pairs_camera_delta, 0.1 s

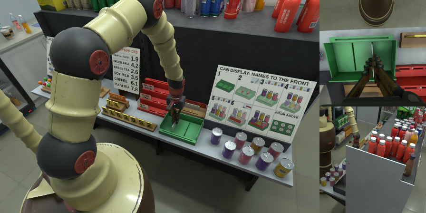R 93 82 1036, 5 74 67, -90 -26 35, 2. Base. Camera 1702, -6 -72 -69

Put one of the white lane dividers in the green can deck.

position x=-1 y=+4 z=+2 rotation rx=+1.8 ry=+0.5 rz=-0.7 grip=-2
